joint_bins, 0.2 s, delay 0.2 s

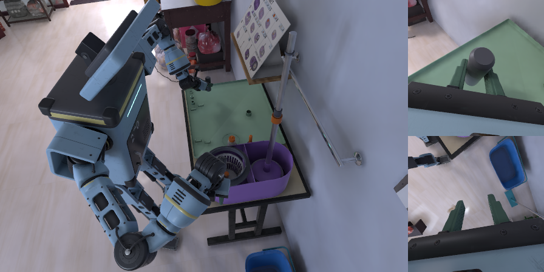R joints 75 48 -55 111 81 -111 -30, 417 -261 1076, -1 0 -100, 100 -6 -1, 45. L joints 30 87 -82 113 -7 -68 138, 267 619 845, 46 68 -58, 83 -56 0, 32. Torso joints 515. Base. Camera 511 -683 1959, -15 62 -77, 99 14 -7

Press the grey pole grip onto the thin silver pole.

128 128 128 127 128 128 127 104 128 128 128 128 129 128 127 0 128 128 128 120
